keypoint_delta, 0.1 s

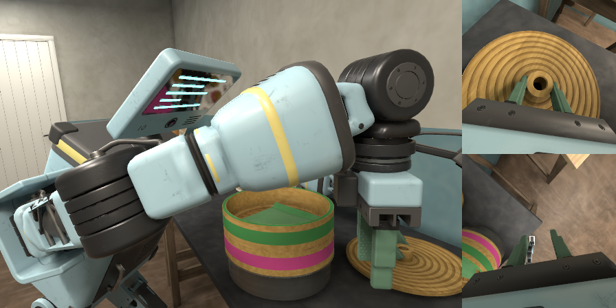R 162 202 308, 0 100 0, -17 0 -98, 45. L 450 431 707, 43 74 -51, -77 0 -64, 44. Base. Camera 1267, -1 18 98, 100 6 0

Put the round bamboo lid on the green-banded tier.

R500500500 L500493499507501507491501494 B500500500
